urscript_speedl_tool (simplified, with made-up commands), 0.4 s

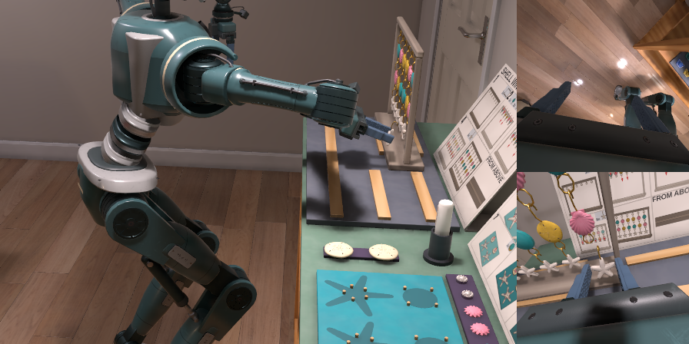R 338 621 1618, 93 35 -3, -4 2 -100, 43. L -103 591 2212, 0 100 0, 42 0 -91, 110. Base. Camera 722, 1 41 91, 100 -2 0

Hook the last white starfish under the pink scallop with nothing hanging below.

right: speedl(in_tool([0.017, -0.038, 0.049, 0.00, 0.50, 0.00]), a=5)
right: rq_move(172)
left: speedl(in_tool([0.000, 0.000, 0.000, 0.00, 0.00, 0.00]), a=5)
left: rq_move(0)
set_base([0.000, 0.000, 0.000])
